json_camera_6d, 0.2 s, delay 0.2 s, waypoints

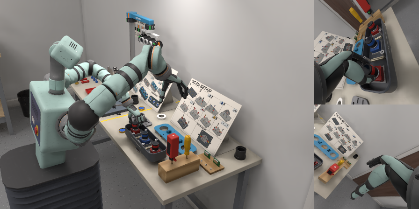R 57 -24 1107, -1 89 46, 87 -22 45, 81, tips 13 -10 103, 18 89 104, 3 90 105. L -121 111 1654, -3 88 47, -90 -23 37, 27, tips 13 -19 104, 18 -59 105, 3 -58 105. Base. Camera 1746, 1 -89 -46
{"right": {"position": [0.057, -0.024, 1.107], "rotation": [-0.496, -0.408, 0.767, 0.868, -0.219, 0.445], "gripper": 0.081, "thumb": [0.013, -0.010, 0.103], "index": [0.018, 0.089, 0.104], "middle": [0.003, 0.090, 0.105]}, "left": {"position": [-0.121, 0.111, 1.654], "rotation": [-0.435, 0.412, -0.801, -0.900, -0.226, 0.372], "gripper": 0.027, "thumb": [0.013, -0.019, 0.104], "index": [0.018, -0.059, 0.105], "middle": [0.003, -0.058, 0.105]}, "base": [0.000, 0.000, 0.000]}

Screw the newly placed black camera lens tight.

{"right": {"position": [0.057, -0.024, 1.106], "rotation": [-0.496, -0.402, 0.770, 0.869, -0.216, 0.446], "gripper": 0.081, "thumb": [0.013, -0.010, 0.103], "index": [0.018, 0.089, 0.104], "middle": [0.003, 0.090, 0.105]}, "left": {"position": [-0.121, 0.112, 1.654], "rotation": [-0.772, 0.279, -0.571, -0.636, -0.368, 0.679], "gripper": 0.013, "thumb": [0.014, -0.034, 0.101], "index": [0.017, -0.047, 0.102], "middle": [0.003, -0.055, 0.104]}, "base": [0.000, -0.001, 0.000]}
